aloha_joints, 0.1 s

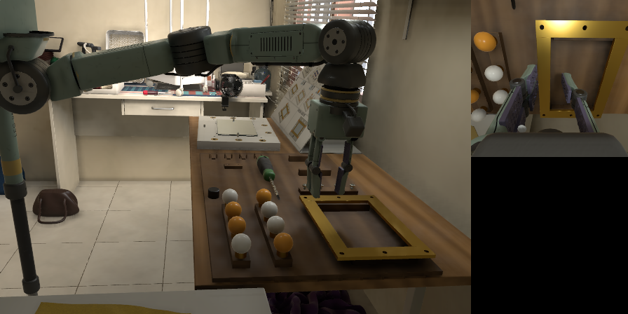R joints -10 103 91 60 78 96 36, 830 -225 91, 0 0 -100, 100 6 0, 37. Torso joints 591. Base. Camera 612 -876 366, 7 94 -33, 100 -6 5
[-0.179, 1.803, 1.581, 1.052, 1.364, 1.681, 0.626, 0.31, 0.591, 0.000, 0.000, 0.000]

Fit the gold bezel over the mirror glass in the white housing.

[-0.107, 1.799, 1.592, 0.972, 1.375, 1.679, 0.635, 0.31, 0.591, 0.000, 0.000, 0.000]
